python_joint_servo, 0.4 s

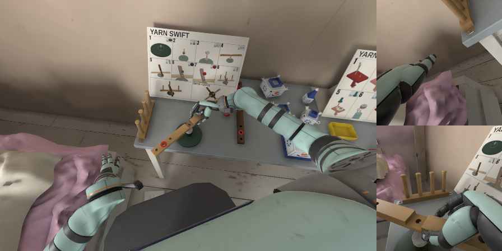R joints 15 45 -25 92 111 -56 5, 429 -180 97, -27 65 -71, 91 42 4, 14, tips 16 19 105, 16 54 106, 6 38 53. L joints 2 27 -46 125 15 -110 93, 317 164 53, -2 14 -99, -99 -17 0, 24, tips 47 -87 63, 23 -120 82, 4 -127 88. Torso joints 280. Base. Camera 111 -17 671, 45 -20 -87, -33 -94 4
right.servo_j([0.266, 0.791, -0.436, 1.610, 1.945, -0.969, 0.083])
right.gripper.move(0.014)
right.move_thumb(0.016, 0.019, 0.105)
right.move_index(0.016, 0.054, 0.106)
right.move_middle(0.006, 0.038, 0.053)
left.servo_j([0.040, 0.473, -0.811, 2.181, 0.270, -1.925, 1.619])
left.gripper.move(0.024)
left.move_thumb(0.047, -0.087, 0.063)
left.move_index(0.023, -0.120, 0.082)
left.move_middle(0.004, -0.127, 0.088)
torso.move(0.280)
base.move(0.000, 0.000, 0.000)

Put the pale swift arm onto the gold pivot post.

right.servo_j([0.265, 0.775, -0.438, 1.587, 1.945, -0.968, 0.061])
right.gripper.move(0.000)
right.move_thumb(0.018, 0.041, 0.098)
right.move_index(0.017, 0.034, 0.098)
right.move_middle(0.006, 0.037, 0.053)
left.move_index(0.023, -0.121, 0.081)
left.move_middle(0.004, -0.130, 0.084)
